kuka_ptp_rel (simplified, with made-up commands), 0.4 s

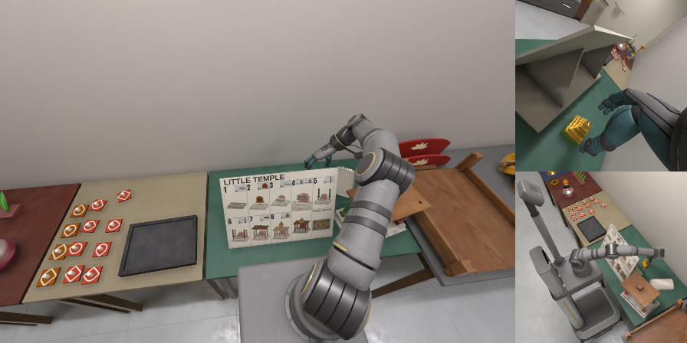R joints 40 60 22 58 14 81 -123, 515 -150 156, 2 0 -100, -4 100 0, 60, tips 13 3 105, 18 75 106, 3 76 105. Torso joints 582. Base. Camera 16 149 789, 62 -7 -78, -12 -99 0

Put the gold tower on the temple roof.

PTP_REL {A1 -2.54, A2 2.77, A3 -0.02, A4 -1.31, A5 -0.02, A6 -1.98, A7 2.06}
GRIP(59.7)
